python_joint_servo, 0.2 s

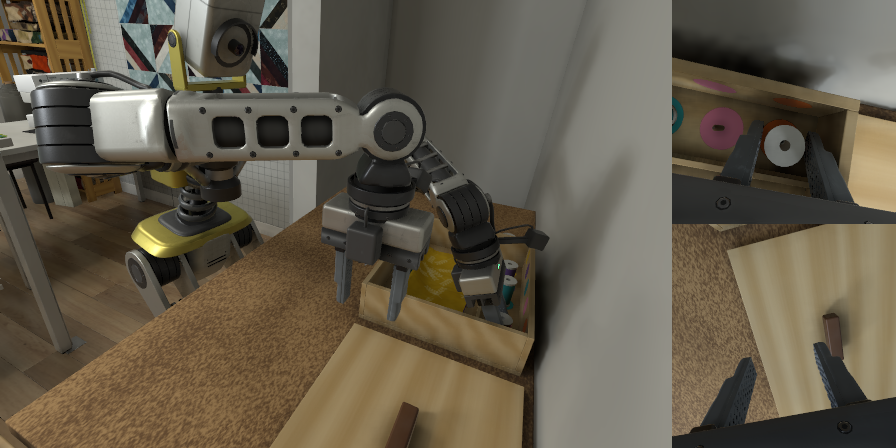R joints 110 27 -103 67 -72 93 -61, 546 -172 967, 0 0 -100, 98 17 0, 55. L joints 95 -2 -115 40 88 -62 57, 673 47 847, 46 9 -88, 17 -99 -1, 38. Torso joints 313. Base. Camera 714 -485 1241, -52 73 -44, 80 60 5
right.servo_j([1.912, 0.465, -1.801, 1.172, -1.261, 1.624, -1.066])
right.gripper.move(0.055)
left.servo_j([1.656, -0.036, -1.999, 0.707, 1.542, -1.074, 1.000])
left.gripper.move(0.038)
torso.move(0.313)
base.move(0.000, 0.000, 0.000)

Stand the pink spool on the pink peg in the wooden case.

left.servo_j([1.676, -0.026, -1.989, 0.724, 1.544, -1.091, 1.000])
